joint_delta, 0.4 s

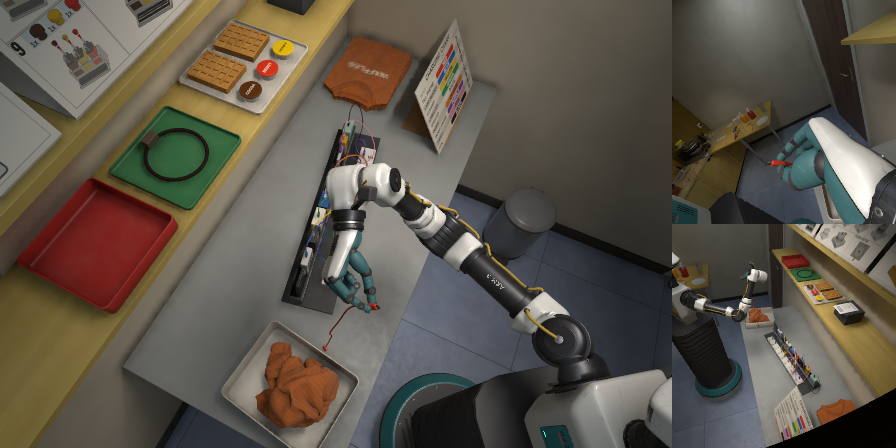R joints 56 63 93 133 -99 42, 381 -305 594, -45 79 -43, 87 49 -1, 0, tips 8 38 123, 16 54 125, 6 45 63, -10 43 56, -22 42 51. Torso joints 440. Base. Camera 492 -98 1352, -10 -44 -89, -98 18 2

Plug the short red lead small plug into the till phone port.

R455519511515522463500t503507498i501493497m500500501r500500501l500500500 B500500500
